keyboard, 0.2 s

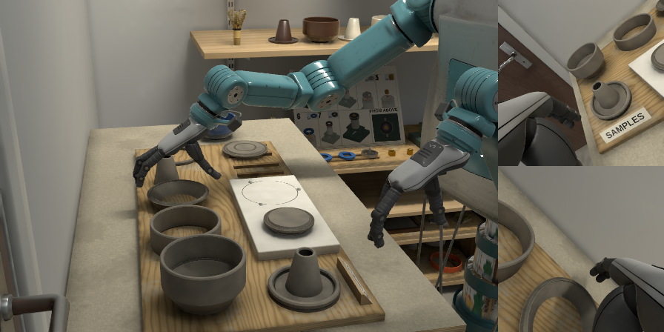R -141 494 1079, 0 100 0, -97 0 -23, 96, tips 15 -33 110, 21 126 110, 4 127 111. L 243 417 761, 4 100 2, 92 -5 39, 96, tips 15 12 123, 21 -106 124, 4 -106 125. Camera 555, 0 39 92, 100 -1 0

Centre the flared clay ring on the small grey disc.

R> f10
